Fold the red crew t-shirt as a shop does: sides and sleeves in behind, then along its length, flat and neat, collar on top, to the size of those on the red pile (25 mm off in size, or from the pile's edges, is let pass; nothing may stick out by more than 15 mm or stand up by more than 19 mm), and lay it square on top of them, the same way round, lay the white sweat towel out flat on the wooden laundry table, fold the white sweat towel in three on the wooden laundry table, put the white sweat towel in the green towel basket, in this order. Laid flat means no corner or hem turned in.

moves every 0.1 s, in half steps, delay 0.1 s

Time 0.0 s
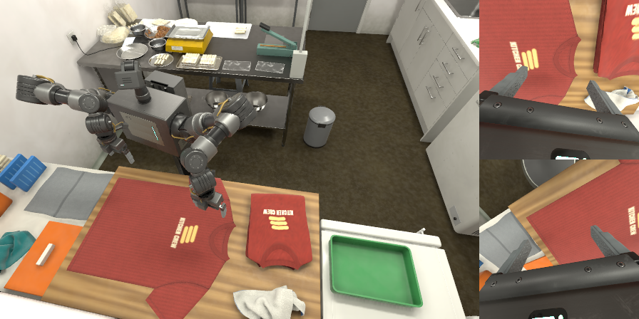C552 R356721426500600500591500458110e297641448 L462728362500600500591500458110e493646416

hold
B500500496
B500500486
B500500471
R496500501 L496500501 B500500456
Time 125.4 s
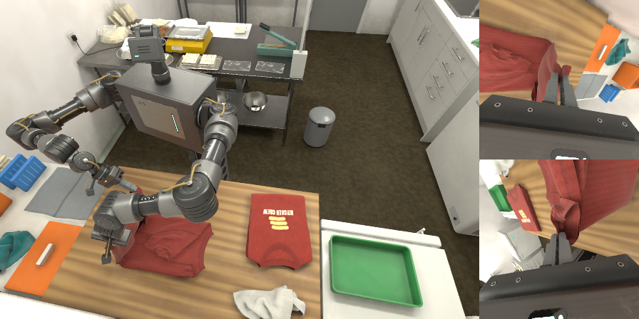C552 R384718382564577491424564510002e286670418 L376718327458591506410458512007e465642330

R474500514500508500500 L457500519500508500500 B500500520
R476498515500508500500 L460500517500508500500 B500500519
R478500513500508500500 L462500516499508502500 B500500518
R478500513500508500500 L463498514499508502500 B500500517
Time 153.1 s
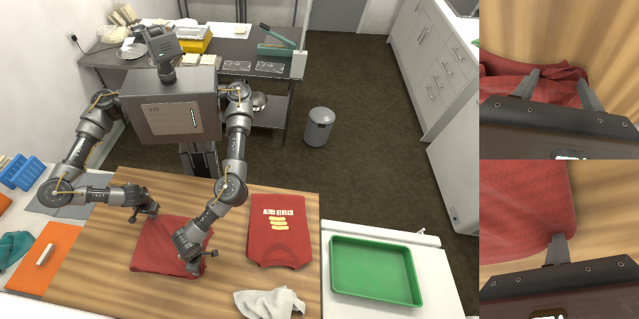C552 R382784381500600500401500516000e333685359 L445783324500600500483500401070e485687359

hold
hold
hold
hold
L502498501
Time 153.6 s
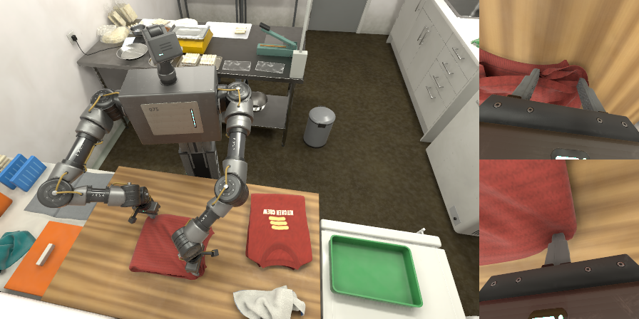C552 R382784381500600500401500516000e333685359 L445784324499600499483499401070e486687359

L502488501
L500480500
L498474499
L497468501
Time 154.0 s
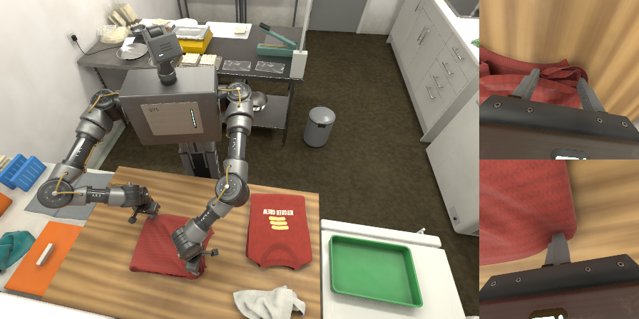C552 R382784381500600500401500516000e333685359 L445781324500600500483500401070e487685359

L497464503503500499497
L496464505
L494468506
L493480514
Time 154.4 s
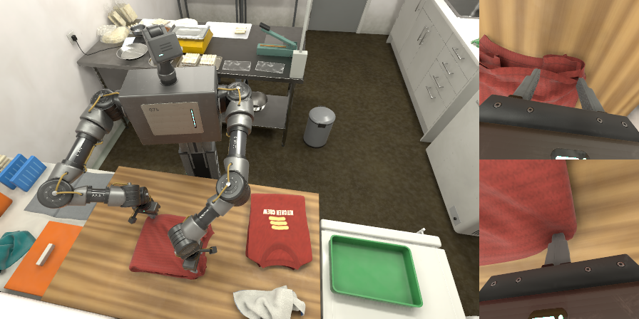C552 R382784381500600500401500516000e333685359 L445774325500600501483501401067e488681358

L490488522
L485494537e511494500
L479496552500500500497e508486496
L474496567e505492498
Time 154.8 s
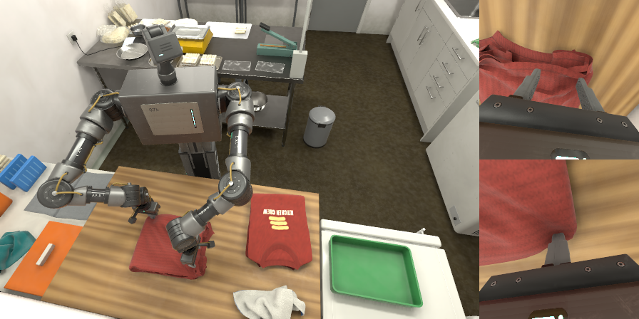C552 R382784381500600501401500516000e333685359 L442771330500600501483501401064e489680357

L472498577e503494499
L468498582e498492499
L470498583500500500497e486486497
L470498576e479492499
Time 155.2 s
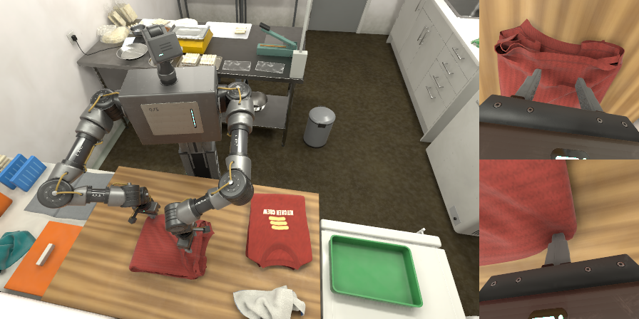C552 R382784381500600500401500516000e333685359 L436771345500600500484501401061e490678357

L472498566e480500501
L475500552e478506503
L480504537e480500501
L485512524e480500501
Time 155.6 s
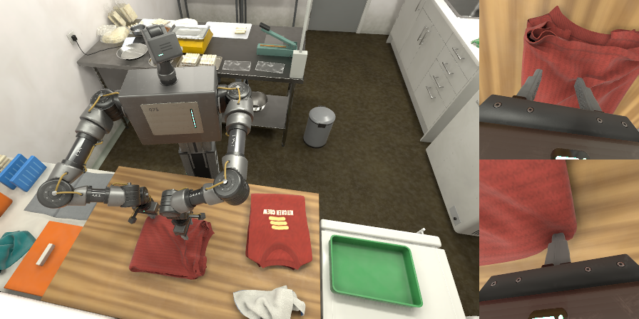C552 R382784381500600500401500516000e333685359 L431771358500600500484500401061e486677357

L488524517
L491532514
L492536510
L494534504
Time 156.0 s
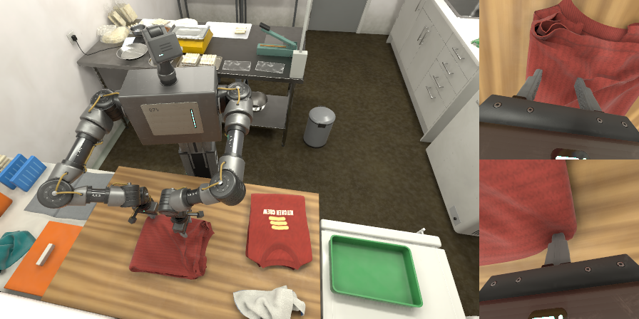C552 R382784381500600500401500516000e333685359 L429775361500600501484501401061e483679358

L497530503
L497522501
L500516500
L511510498
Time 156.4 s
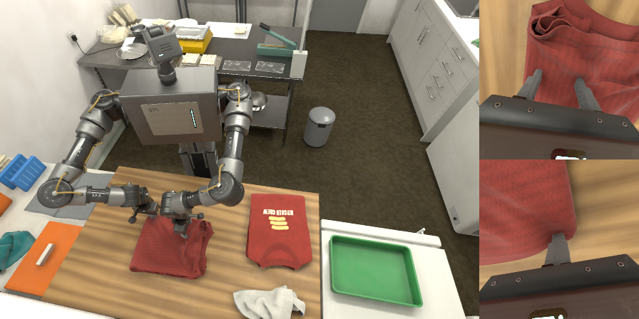C552 R382784381500600500401500516000e333685359 L428781362500600501484501401061e481683359

L523506496
L530504494
L530502494
L532502494
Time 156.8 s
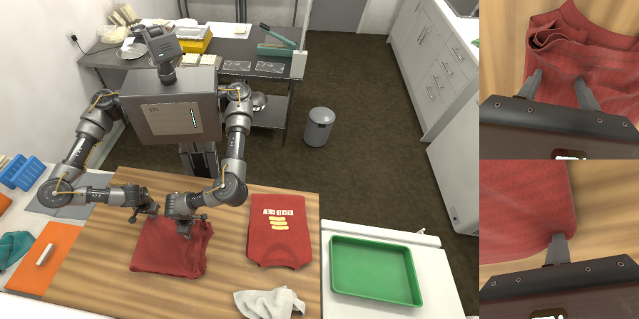C552 R382784381500600500401500516000e333685359 L432782361500600501483501401061e485684359

L529502496
L530502494
L530502494
L530502494
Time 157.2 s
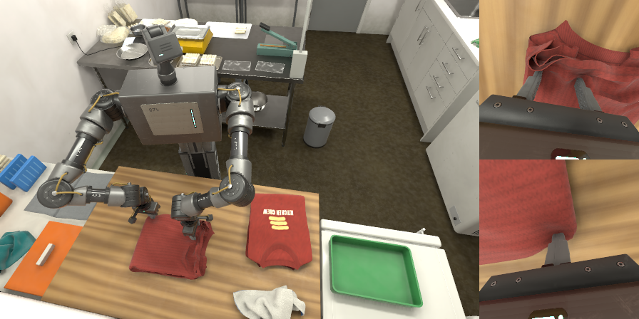C552 R382784381500600500401500516000e333685359 L438782360500600501483501401061e491684358

L530502494
L532500494e526490499
L532500494
L530500494
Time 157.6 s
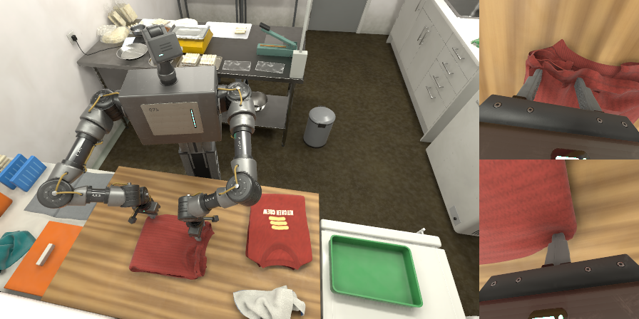C552 R382784381500600500401500516000e333685359 L445782359500600500484500401061e496683358

L529502496
L529502496
L530502494
L530502494
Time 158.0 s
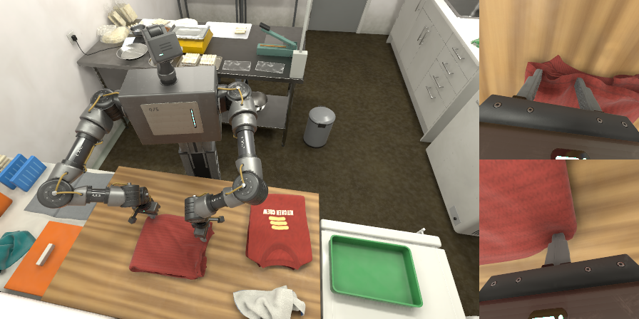C552 R382784381500600500401500516000e333685359 L451783358500600500484501401061e502682359

L530500494
L529500496
L527498495
L520492497
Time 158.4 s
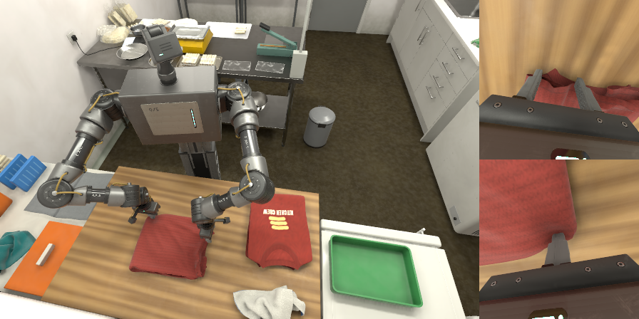C552 R382784381500600500401500516000e333685359 L457783357500600501483501401061e508682359

L512482496
L501464492
L497448486
L493438483
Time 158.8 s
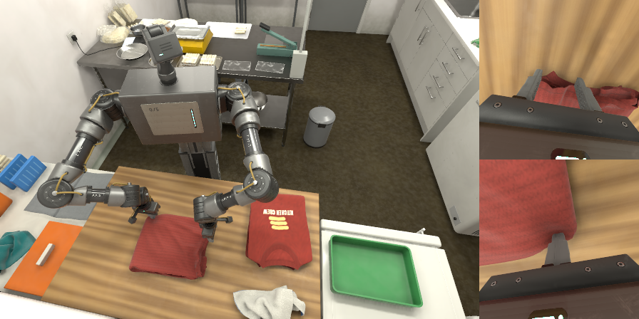C552 R382784381500600500401500516000e333685359 L459778356500600500484500401061e511679359

L494436481e497444490
L493438483e491436490
L495442485e492442493
L495462490
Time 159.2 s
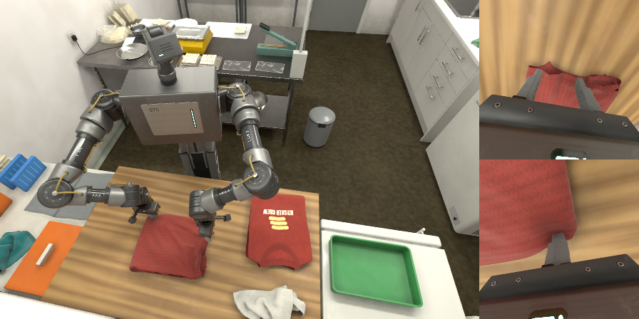C552 R382784381500600500401500516000e333685359 L458765353500600500484500401061e510668357

hold
hold
hold
hold
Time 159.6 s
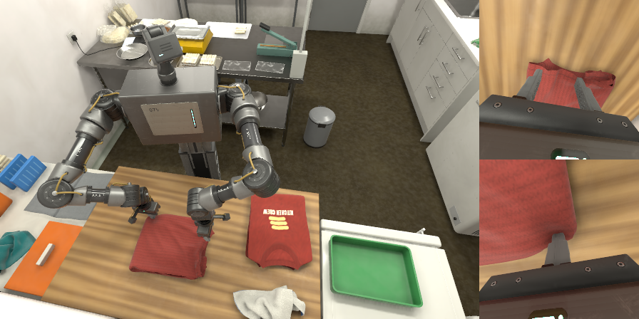C552 R382784381500600500401500516000e333685359 L457762352500600501484501401061e510664357

R499498502500502500500 L494500498
R500490500 L489500494
R500486500 L485500488
R500482500 L481500487
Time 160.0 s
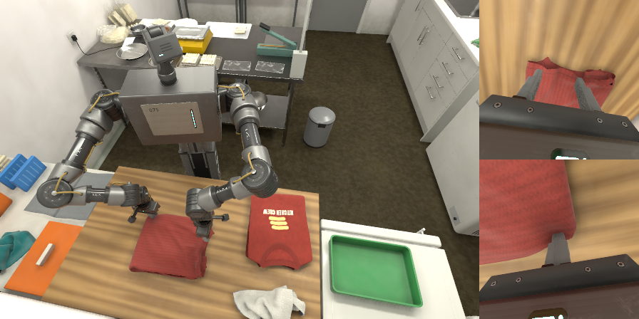C552 R382783381500600500401500517000e333684358 L456762351500600501484501401061e509664357

R500478500 L476500483
R499474497 L471502481500500500497
R499472496 L466502477500498500497
R499470496 L465504474
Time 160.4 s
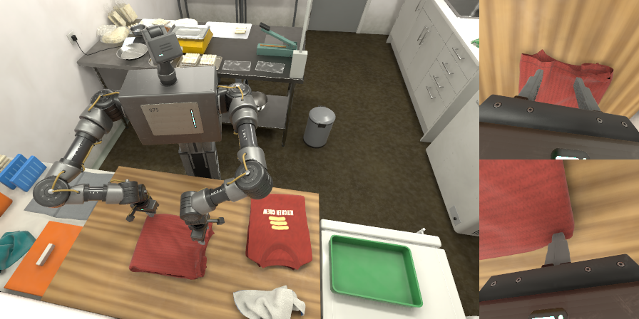C552 R382778381500600500401500517000e333681358 L451762348500600501484501401058e505665356

R500472494 L463504474
R500476494 L465504474
R498484493 L465504474
R497490490 L466506475
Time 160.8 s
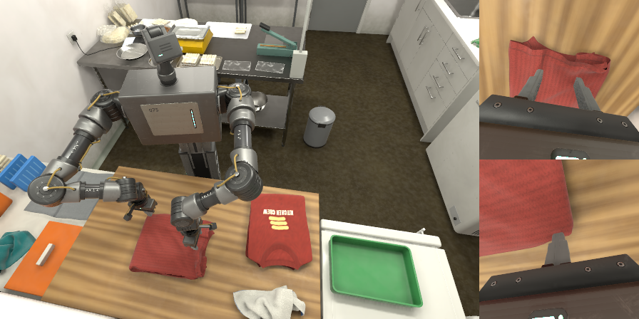C552 R382773379500600500401500517000e333676357 L444763342501600501484501401058e497666356

R496494482 L468506478
R495496473 L470506478
R493498459 L470506478
R491498448 L471508479497502501497
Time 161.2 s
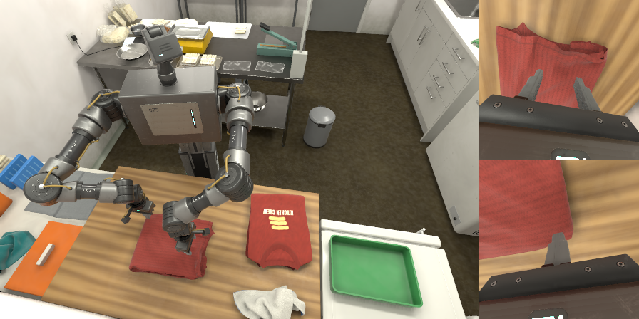C552 R381772375500600501401500517000e331674357 L438764338501600501484501401058e489667356

R490498435e486480503 L475508480
R488496428 L475508482
R487498423 L476508483
R486498421 L478508484
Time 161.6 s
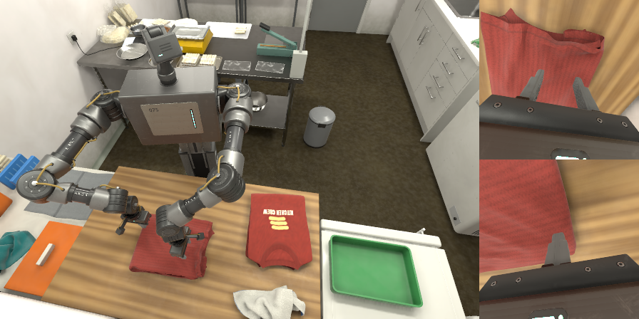C552 R379771362500600501401500517000e328670358 L432766334500600500483500401055e482668356

R486498416 L480510484
R485498418 L481510487
R486498421 L483510488
R487498425 L485508488
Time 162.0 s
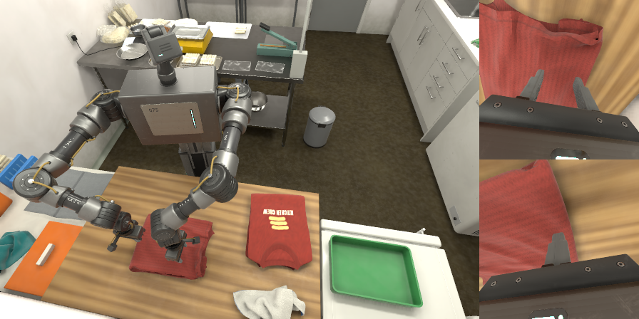C552 R376771346500600501401500517000e327669358 L428768331500600500483500401055e476670357

R489498430e520490490 L487508489
R490500439 L489510490500500500497
R492500450497500501500 L491510490
R492500463 L492510493
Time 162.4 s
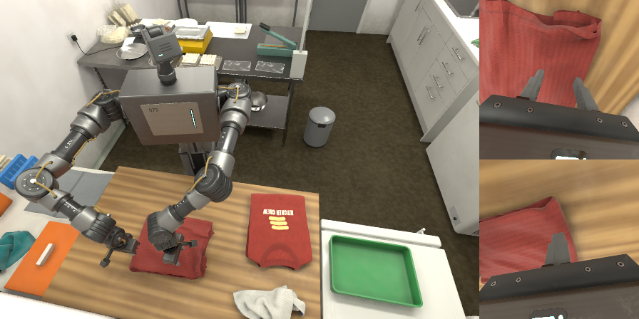C552 R374771332500600501401500517000e330667357 L426770328500600500484500401055e472672358

R494502475 L492510493
R497504484 L494514494
R500510489 L494514494
R499516491 L493516495
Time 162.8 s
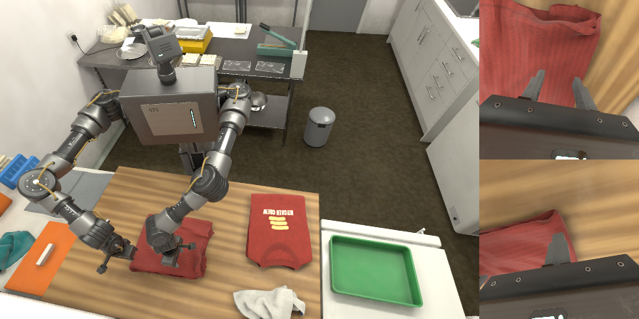C552 R373771327500600500401500517000e332667356 L424772327500600500483500401052e468674360

R498524493 L496516494
R498528495 L496518494
R497530497 L497516497
R497526497 L496514499
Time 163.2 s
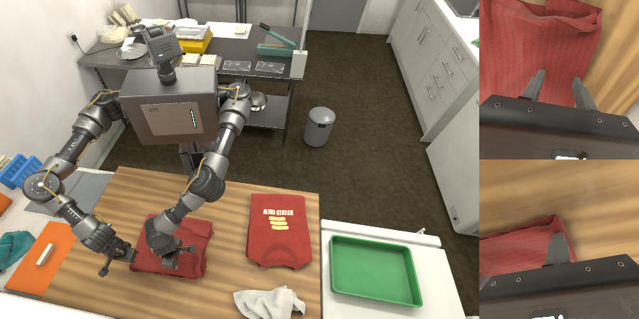C552 R373776326500600500401500517000e333670356 L423775326500600500483500401052e465677361

R499524497 L498512499
R500518500 L501510498
R500514500 L500508500
R500510500 L500504500
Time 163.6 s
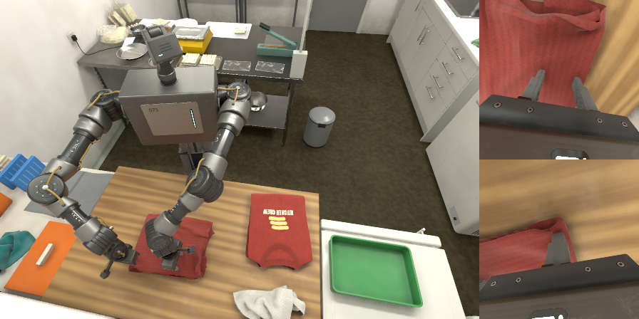C552 R372781326500600500401500517000e334674356 L423778325500600500484500401052e463679362

L500502500
hold
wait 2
R500502500
R500506500
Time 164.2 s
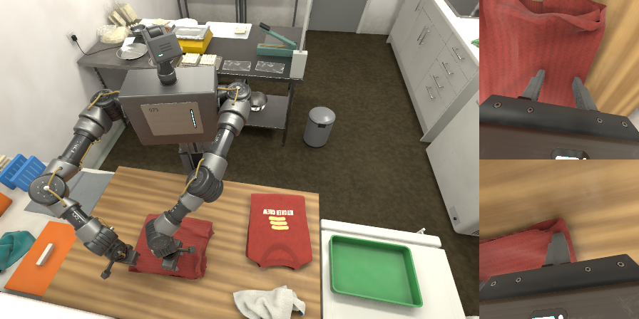C552 R372782326500600500401500517000e335675356 L423778325500600500483500401052e463680362

R500508500
R500508500
R500508500
R500508500
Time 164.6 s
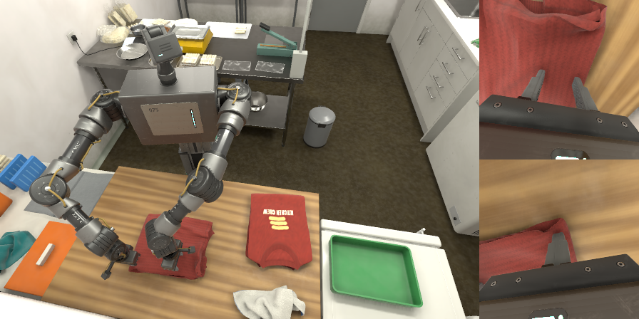C552 R372783325500600500401500517000e335676356 L423778325500600500483500401052e463680362

R500508500
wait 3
R500506500
hold
hold
L504508499
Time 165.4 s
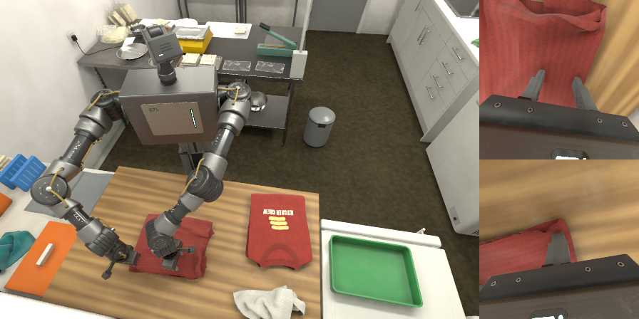C552 R372784325500600500401500517000e335676356 L423778326500600500483500401052e463680362

R499508502 L511516498
L516520497
L518518496
L523514496500500500497
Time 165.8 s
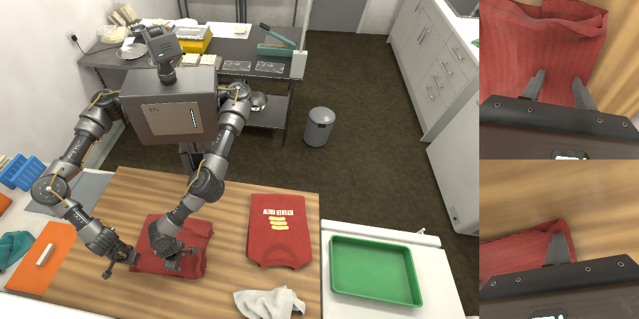C552 R372784326500600500401500517000e335676356 L425781325500600500483500401052e464681362

L530508494
L532504493
L534504493
L532504494
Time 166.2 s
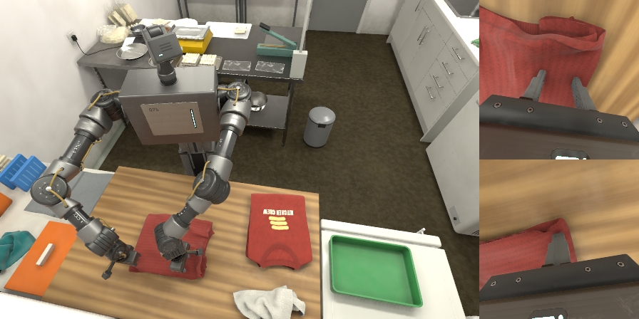C552 R372784326500600500401500517000e335676356 L431782324500600500483500401049e469682361

L530502494e524490492
L525500494
L527500495501498498503
R500508500 L527502495
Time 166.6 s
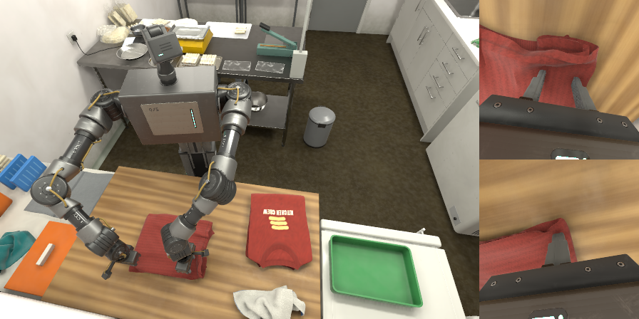C552 R372784326500600500401500517000e335676356 L437783324500600500483500401049e474680359

L527502495
L527502495500500500497
L528502493
L525502494
